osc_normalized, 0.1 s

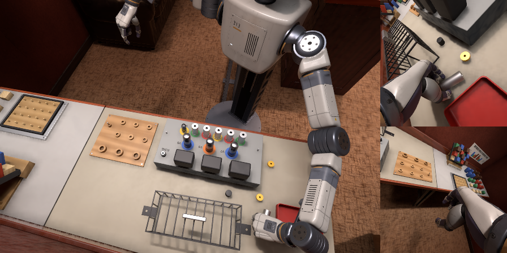R 399 -420 257, 0 0 -100, 100 0 0, 28, tips 14 17 124, 15 77 126, 7 43 75, -10 40 66, -21 39 60. L 590 489 10, -6 16 -99, -31 93 17, 22, tips 15 -21 124, 15 -73 126, 6 -44 74, -10 -40 66, -21 -39 60. Base. Camera 775 334 854, -32 -35 -88, -69 73 -4

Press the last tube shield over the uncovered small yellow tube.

[0.000, 0.000, 0.000, 0.000, 0.000, 0.000, 0.43, 0.000, 0.000, 0.000, 0.000, 0.000, 0.000, 0.000, 0.000, 0.000, 0.000, 0.000, 0.000, 0.000, 0.000, 0.000, 0.000, 0.000, 0.000, 0.000, 0.000, 0.000, 0.66, 0.001, -0.030, 0.000, 0.000, 0.036, 0.000, 0.000, 0.000, 0.000, 0.000, 0.000, 0.000, 0.000, 0.000, 0.000, 0.000, 0.000, 0.000]
